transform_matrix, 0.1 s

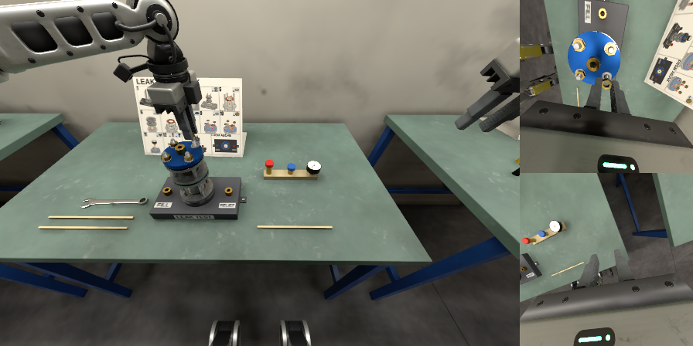R 401 -390 1125, 25 -5 -97, -20 -98 0, 29. L 489 170 1050, 0 0 -100, 99 -12 0, 16. Base. Head 0 46. Camera 121 0 1284, 70 0 -72, 0 -100 0
right matrix: 0.947 -0.198 0.252 0.401 -0.191 -0.980 -0.052 -0.390 0.258 0.001 -0.966 1.125; gripper: 0.029
left matrix: 0.124 0.992 -0.001 0.489 0.992 -0.124 0.005 0.170 0.005 -0.001 -1.000 1.050; gripper: 0.016
base: 0.000 0.000 0.000
head: -0.001 0.800

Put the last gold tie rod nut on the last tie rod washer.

left matrix: 0.124 0.992 -0.001 0.489 0.992 -0.124 -0.004 0.170 -0.004 0.000 -1.000 1.049; gripper: 0.012
head: 0.000 0.800
